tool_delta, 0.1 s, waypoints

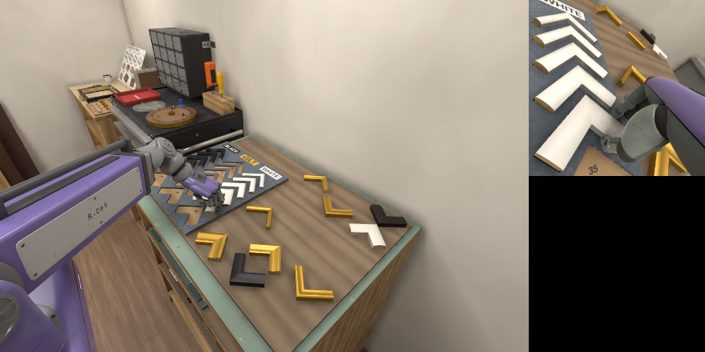R -169 550 632, 2 100 0, 100 -2 -2, 25, tips 17 29 124, 21 69 123, 4 69 125, -8 31 79, -18 32 71. Base. Camera 590, 0 57 82, 100 -1 0

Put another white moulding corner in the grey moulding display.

R500500502500499501486t500501500i500498500m500497500r500500500l501500500 B500499500
